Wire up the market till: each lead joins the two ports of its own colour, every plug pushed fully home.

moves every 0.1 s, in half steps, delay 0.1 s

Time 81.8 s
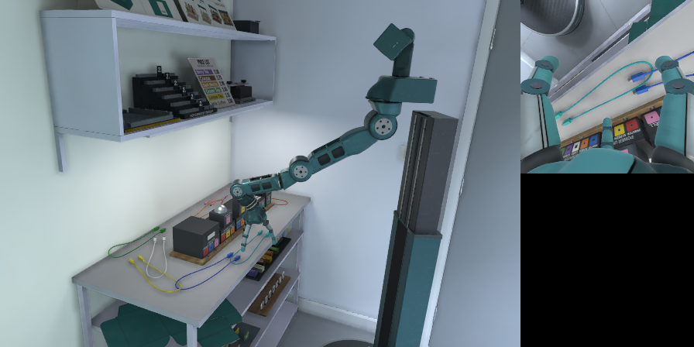C518 R499689611500600500400500501148t500416653i573542653m427542653e542606606

hold
R502510526502496504500t500506500i495497500m505497500
R507526564506492512500t500512500i490494500m510494500
R515530588510488518500t500511500i490494500m510494500
R524524596512486520500t500509500i491495500m509495500
R534514595512486520500t500506500i491495500m509495500
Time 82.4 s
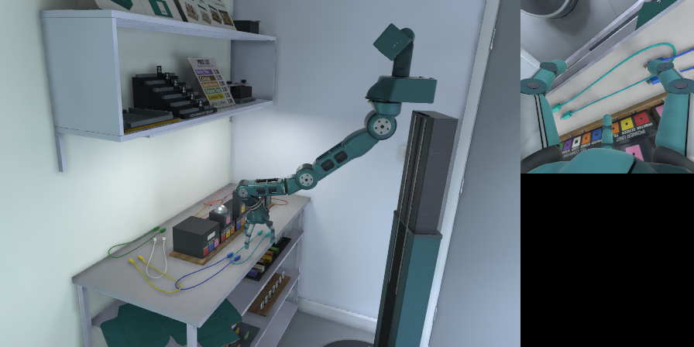C518 R501695628488599505401489492125t500429653i561535653m439535653e554620612

R545502589514488520500t500505500i491495500m509495500
R553490583518488520500t500505500i491495500m509495500
R561478575518490516500t500507500i491495500m509495500
R565466567518492514500t500508500i490494500m510494500
R567458561520494514500t500508500i490494500m510494500
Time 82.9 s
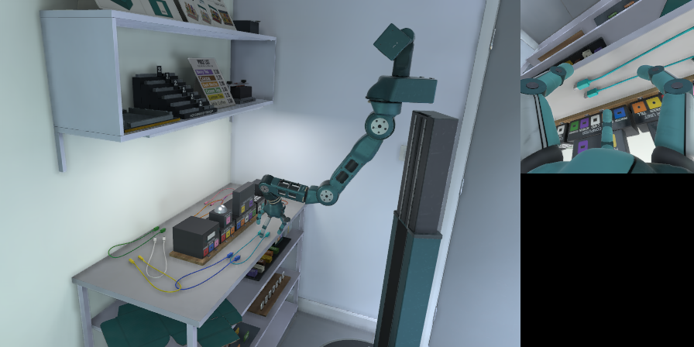C518 R515692649472595515405476480100t500438653i549528653m451528653e574633614

R571452553522494512500t500508500i490494500m510494500
R573448543520496508500t500508500i490494500m510494500
R575444535520496506500t500508500i489494500m511494500
R576442531522498506500t500509500i489494500m511494500
R576440527522498506500t500512500i489494500m511493500
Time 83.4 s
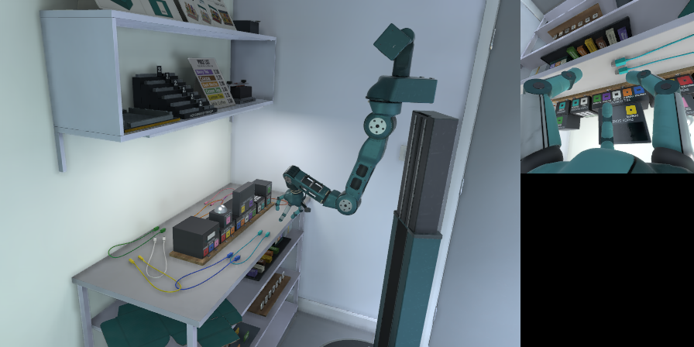C518 R537676663462587532409471470064t500452653i532518653m468518653e598642609

R574438525520498504500t500512500i489493500m511493500
R574438521520500502500t500513499i490494499m507496499
R574436517522500502500t500513499i494497499m506497499
R574434513522500502500t500513500i497498500m504498500
R574436511522502500500t500501500i498499500m502499500
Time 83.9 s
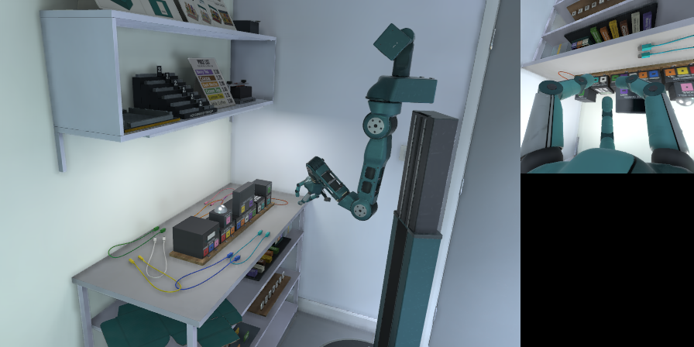C518 R555660668459578546411474463035t500470652i520512652m479512652e609644604

R554452509516502500500t500510496i483490492m517490492
R522480504t500503500i499500500m501500500
R502498502t500509498i492495496m509495496
R498502500t500518492i483490488m518490488
Rt500499501i506504502m494503502
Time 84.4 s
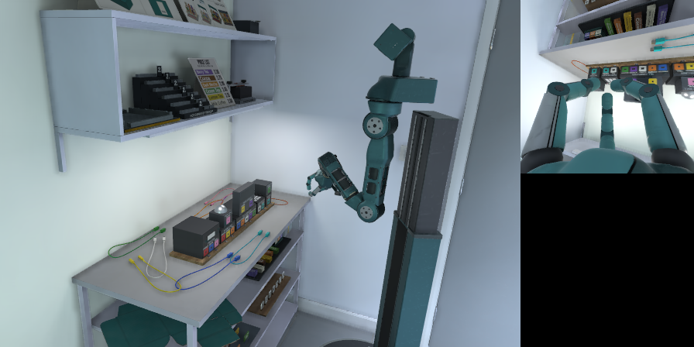C518 R565652670459574553410477462013t500481650i511506649m489506649e614644600

B500500503
Rt500490505i512507506m488507506 B500500512
B500500526
R498500500 B500500538
B500500548
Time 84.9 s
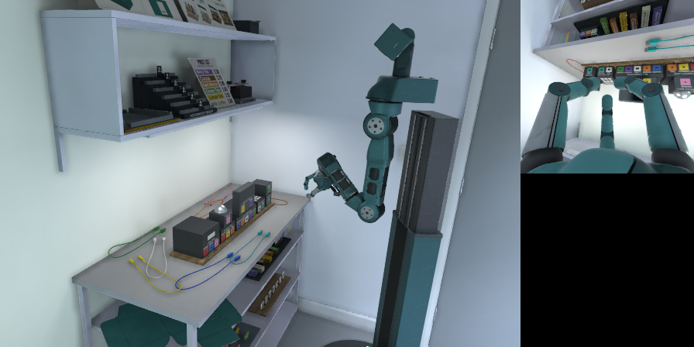C518 R561652666456574551412477457026t500478652i518511652m482511652e615644599

R498500498 B500500557
B500500565
B500500571
B500500574
B500500576
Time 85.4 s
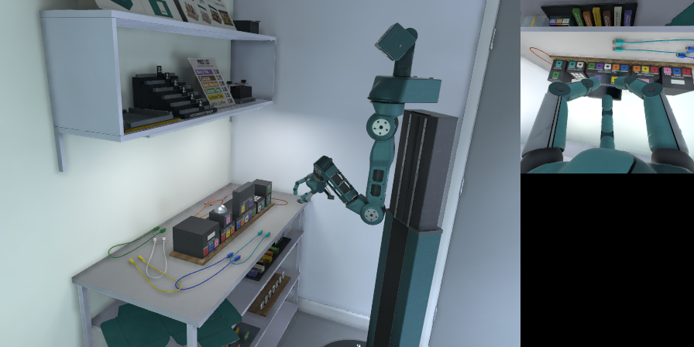C518 R546652644444574538427477436026t500478652i519511652m481511652e616644594

B500500575
B500500573
B500500568
B500500562
B500500553
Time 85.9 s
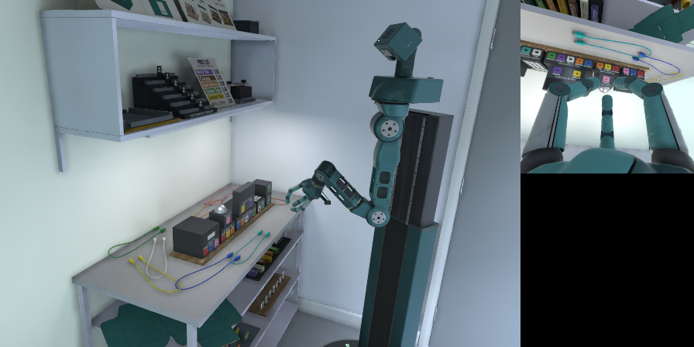C518 R538652620436574521447477419026t500478652i519511652m481511652e618644589

B500500543
B500500532
B500500520
R500500502
B506500500
